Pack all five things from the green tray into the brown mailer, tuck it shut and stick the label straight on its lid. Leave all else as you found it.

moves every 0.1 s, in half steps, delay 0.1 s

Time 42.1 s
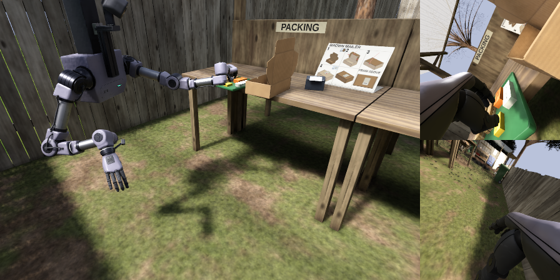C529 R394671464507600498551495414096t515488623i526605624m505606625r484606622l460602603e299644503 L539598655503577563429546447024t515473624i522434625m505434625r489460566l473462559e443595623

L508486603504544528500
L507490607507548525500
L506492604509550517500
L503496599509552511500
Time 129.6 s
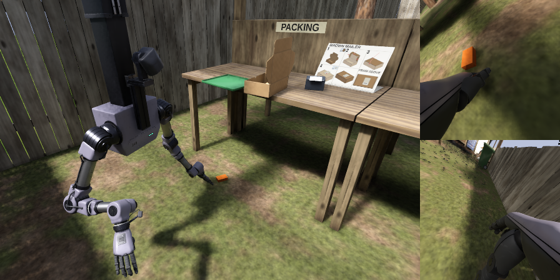C529 R416726401506600497529495405096t515488623i526605624m505606625r484606622l460602603e333699460 L479821626475594477432466435028t555396575i530360601m505346602r480356598l456377585e425703612

hold
L509488508
L522472521
L536470538
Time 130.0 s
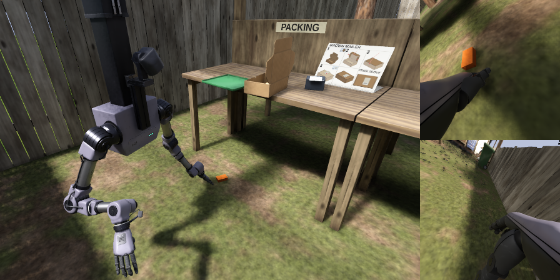C529 R416726400506600497529495405096t515488623i526605624m505606625r484606622l460602603e333699460 L481819627475594477432466435028t555396575i530360601m505346602r480356598l456377585e424702615

L550480552
L556492552
L555500545
L539510532
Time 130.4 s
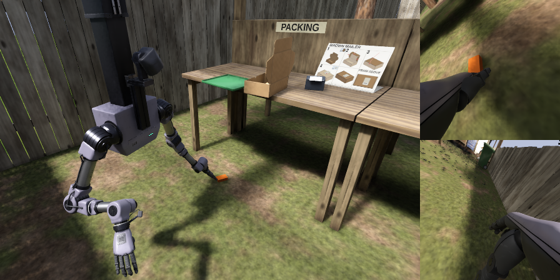C529 R416726401506600497529495405096t515488623i526605624m505606625r484606622l460602603e333699460 L491816638475594476432466435028t555396575i530360601m505346602r480356598l456377585e436701616

L522516521
L510518512
L505516506
L501510502
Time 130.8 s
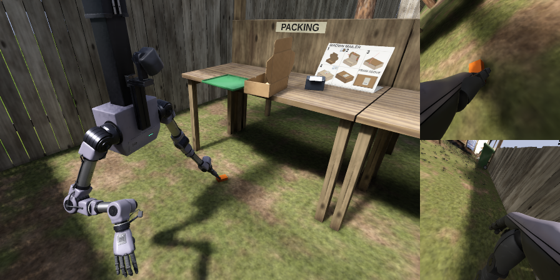C529 R416726401506600497529495405096t515488623i526605624m505606625r484606622l460602603e333699460 L496819642475594476432466435028t555396575i530360601m505346602r480356598l456377585e450702608

Lm500499498
hold
L497502500500502500500m500500499
L500500500m500501501
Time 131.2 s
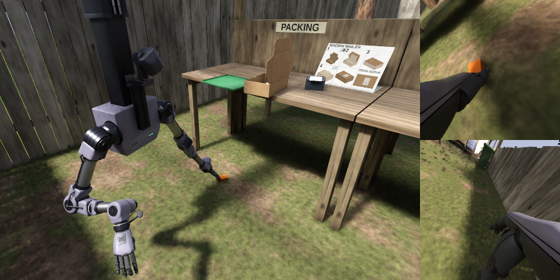C529 R416726401506600497529495405096t515488623i526605624m505606625r484606622l460602603e333699460 L496820642476594477432467435028t555396575i530360601m505346600r480356598l456377585e452702606

hold
L500500500m500501502
L499502498i500501500m500501502
L500504497i500497496
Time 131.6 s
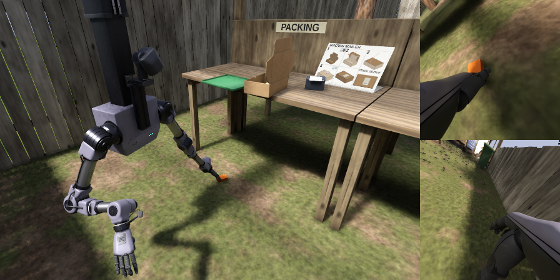C529 R416726401506600497529495405096t515488623i526605624m505606625r484606622l460602603e333699460 L496820642476594477431467435028t555396575i530360601m505346601r480356598l456377585e452702606

hold
Lm500501501
hold
hold
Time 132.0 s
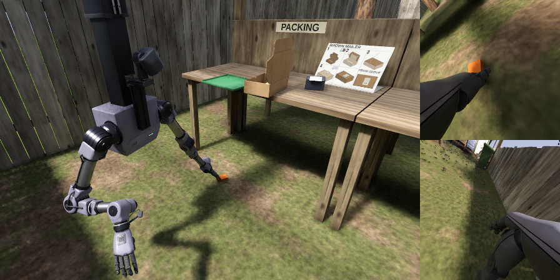C529 R416726400506600497529495405096t515488623i526605624m505606625r484606622l460602603e333699460 L496820642477595478431468435028t555396575i530360601m505346602r480356598l456377585e456701604

Li500501500m500501501
Li500497496
Lm500502502
hold
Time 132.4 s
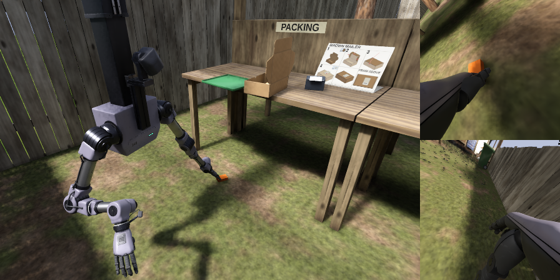C529 R416726401506600497529495405096t515488623i526605624m505606625r484606622l460602603e333699460 L496820642477595478431468435028t555396575i530361602m505346601r480356598l456377585e456701604

L496500495
Li500501500
L494502492i500497496
L492502491
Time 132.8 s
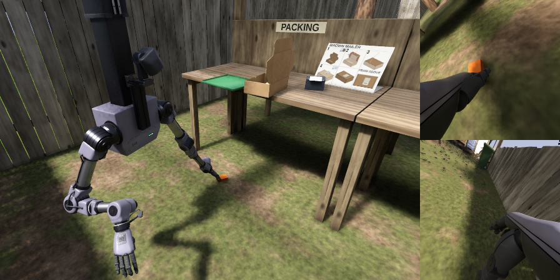C529 R416726401506600497529495405096t515488623i526605624m505606625r484606622l460602603e333699460 L496820642477595478431468435027t555396575i530361603m505346601r480356598l456377585e454702605

L491502489
L490502490
L490502490i500501500m500503504
L490504488i500497496m500504505
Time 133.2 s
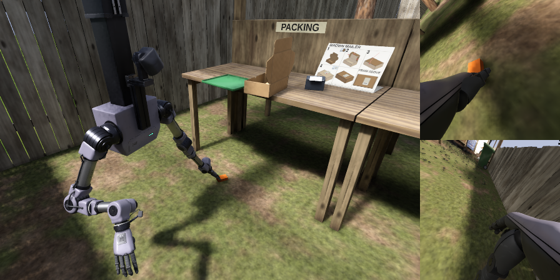C529 R416726401506600497529495405096t515488623i526605624m505606625r484606622l460602603e333699460 L495821641477595478431468435029t555396575i530360601m505345599r480356598l456377585e449702607

Lm500505506
Lm500506507
Lm500507508
hold
